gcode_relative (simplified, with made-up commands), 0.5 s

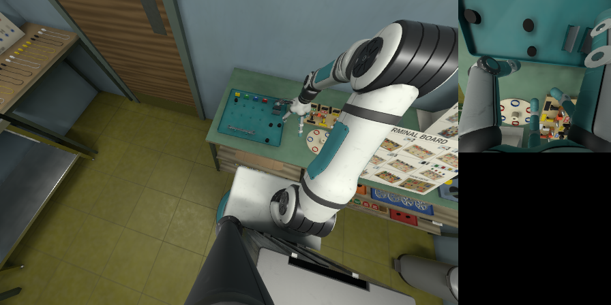R 565 2 92, 0 -1 -100, 68 -73 1, 70, tips 0 -50 146, 113 -36 129, 23 32 147, -23 31 147, -113 -37 129. Base. Camera -4 203 818, 35 10 -93, 28 -96 0

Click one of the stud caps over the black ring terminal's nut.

G91 G1 X-27.0 Y83.0 Z-15.8 A0.0 B0.0 C0.2 S36.9
M100 (thumb) 0.0 17.5 0.0
M100 (middle) -6.2 -7.6 0.1
M100 (ring) 5.6 -7.0 0.1
